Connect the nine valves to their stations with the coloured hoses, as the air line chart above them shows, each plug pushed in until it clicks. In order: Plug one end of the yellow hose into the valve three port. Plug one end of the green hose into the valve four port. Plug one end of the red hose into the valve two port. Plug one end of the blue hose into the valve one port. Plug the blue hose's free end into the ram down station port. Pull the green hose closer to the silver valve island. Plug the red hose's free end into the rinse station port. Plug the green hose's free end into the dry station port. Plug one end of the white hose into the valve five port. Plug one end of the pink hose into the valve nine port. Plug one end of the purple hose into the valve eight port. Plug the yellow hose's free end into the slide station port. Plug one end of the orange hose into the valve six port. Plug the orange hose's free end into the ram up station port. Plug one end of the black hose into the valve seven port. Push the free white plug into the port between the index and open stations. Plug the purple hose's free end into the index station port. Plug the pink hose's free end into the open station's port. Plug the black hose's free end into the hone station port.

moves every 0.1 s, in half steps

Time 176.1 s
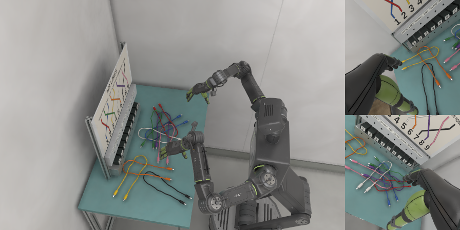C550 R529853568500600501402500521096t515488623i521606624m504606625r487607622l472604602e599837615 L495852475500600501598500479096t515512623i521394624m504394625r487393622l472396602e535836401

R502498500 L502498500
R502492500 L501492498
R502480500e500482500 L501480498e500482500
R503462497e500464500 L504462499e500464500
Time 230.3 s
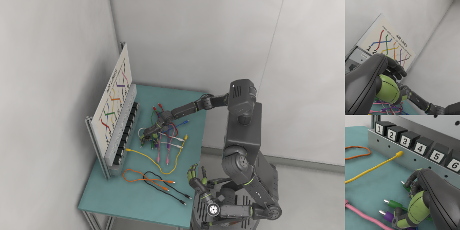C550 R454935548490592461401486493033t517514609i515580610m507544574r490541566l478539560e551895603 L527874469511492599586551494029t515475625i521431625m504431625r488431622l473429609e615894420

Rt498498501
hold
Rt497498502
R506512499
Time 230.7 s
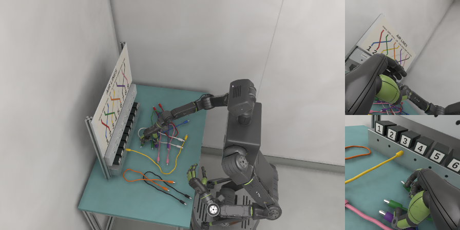C550 R454936548490592461401487493033t517514608i515580610m507544574r490541566l478539560e551895603 L527874469511492599586551495029t515475625i521431625m504431625r488431622l473429609e615894420

R508506498
R512506500t496499501
R523508502
R533510504
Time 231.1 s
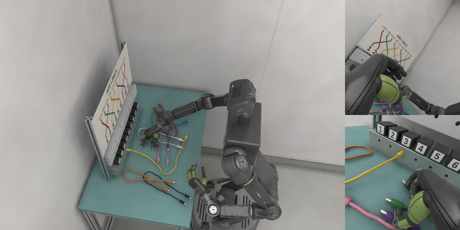C550 R456935548490592461401486493033t516514609i515580610m507544574r490541566l478539560e553895604 L526874469511492599586551495029t515475625i521431625m504431625r488431622l473429609e615894420

R540512504
R540508504t497495501
R538502507
R524486506499500494500t497492501
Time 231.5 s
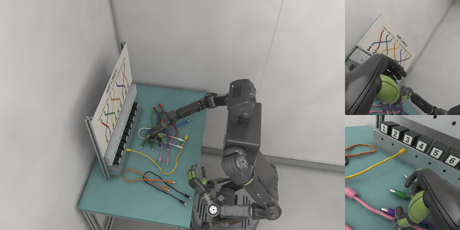C550 R463934549490592461401486493031t515516609i515580610m507544574r490541566l478539560e559896607 L527874469511492599586551495029t515475625i521431625m504431625r488431622l473429609e615894420

R505472505500500488500t497493501
R491470504498498478500
R485478507498498468500t502501500e449474492
R482486510497500462500t503503499e444476483
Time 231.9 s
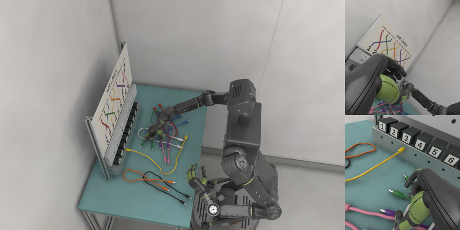C550 R463930550505592460400502493037t513510610i515580610m507544574r490541566l478539560e552892608 L527874469511492599586551494029t515475625i521431625m504431625r488431622l473429609e615894420

R482490510496500460500
R483494507497500464500
R485494507498500470500t500501500
R489494506499500476500
